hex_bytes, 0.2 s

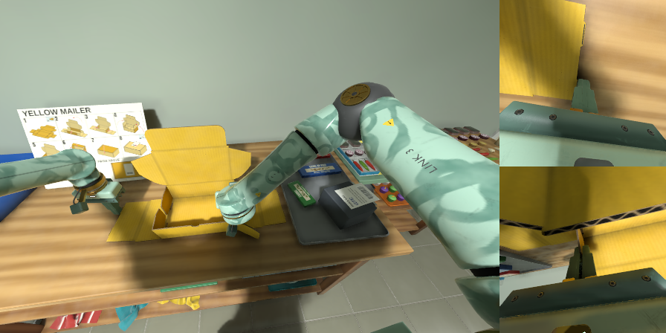R -49 461 361, -10 72 68, -99 0 -14, 2. L -457 497 321, -1 100 -1, -100 -1 -4, 0. Base. Head -13 42. Camera 517, 0 68 74, 100 0 0

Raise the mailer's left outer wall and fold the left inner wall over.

800800800800800800FFA80980A7C4818722868FF9800800800800800
